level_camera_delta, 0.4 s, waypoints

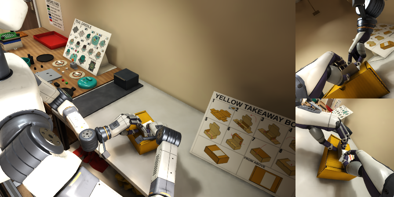R 67 721 683, -5 97 25, -17 -26 95, 0, tips 33 78 94, 30 110 121, 5 40 64, -10 38 59, -22 38 55. L 0 683 713, 72 53 46, -48 85 -24, 17, tips 15 -30 124, 21 -62 125, 4 -61 125, -13 -62 122, -28 -64 110. Base. Camera 1575, 4 59 81, 100 -6 0

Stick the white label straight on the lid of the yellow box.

R503504502498500500501t500500500i499493502m500500500r500500500l500500500 L480502489500500500498t500498500i500500500m500500500r500500500l500500500 B500500500
